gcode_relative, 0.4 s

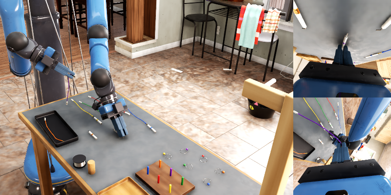R 513 -173 206, 56 62 -54, -2 66 75, 3. L 727 -88 19, 57 3 -82, -6 100 0, 6. Camera 1544 -678 719, -67 57 -48, 64 77 3

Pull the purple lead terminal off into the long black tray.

T1 G91 G1 X-16.5 Y-63.4 Z-0.2 A-2.9 B-0.3 C-3.1 S0.0
T2 G91 G1 X0.2 Y0.0 Z-0.3 A0.1 B0.0 C0.0 S21.8
